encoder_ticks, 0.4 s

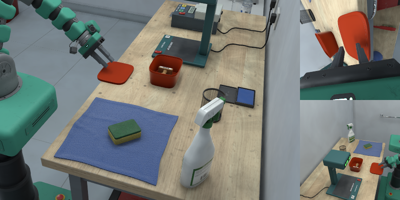R joints 12 13 -37 32 29 7 4, 430 -237 48, 0 -76 -65, -1 65 -76, 33. Torso joints 404. Camera -662 -714 747, 77 20 -60, 29 -95 6
2185,2196,1632,2416,2382,2125,2095,33,404

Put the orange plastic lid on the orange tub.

2084,2234,1625,2400,2020,2185,2584,33,404
